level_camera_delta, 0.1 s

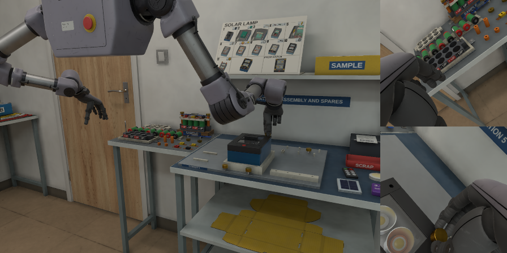R 323 322 1187, 0 100 -1, 19 1 98, 14, tips 15 33 124, 22 62 125, 5 61 125, -11 40 59, -27 37 54. L -456 273 1332, 0 100 0, -48 0 -88, 96, tips 15 12 123, 26 -105 124, 5 -106 125, -16 -106 122, -40 -102 103. Base. Camera 451, -1 23 97, 100 3 0

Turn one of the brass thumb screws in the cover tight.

R500499501501559500486t502514495i499491497m500493497r500501498l500501498 L500500500t500500500 B500500500
